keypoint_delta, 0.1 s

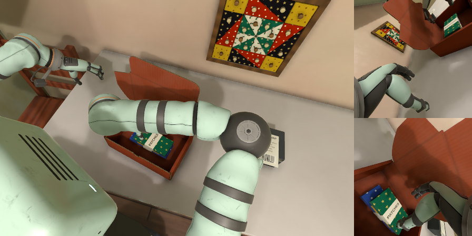R -55 543 309, 23 97 -12, 47 0 88, 66, tips 13 0 104, 18 79 105, 3 78 105. L -279 543 499, 13 98 18, -94 18 -28, 66, tips 13 0 105, 18 -78 106, 3 -78 105. Base. Camera 659, 5 84 54, 100 -6 0

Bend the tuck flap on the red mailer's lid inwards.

R500501501498499495502499503t500500500i500500500m500500500 L500501500495500499503499502t500501500i500500500m500500500 B500500500
